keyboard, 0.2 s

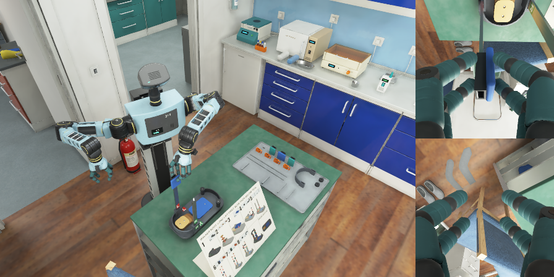R -542 1081 904, 0 100 0, 96 0 27, 37, tips 19 -27 132, 19 27 131, -19 27 131, -19 -27 131. L -144 992 833, -26 92 -29, 73 -1 -68, 16, tips 19 16 131, 19 -16 131, -19 -17 131, -19 17 131. Base. Camera 1314, 0 67 74, 100 1 0

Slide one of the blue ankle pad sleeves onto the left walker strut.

L> f8 x1
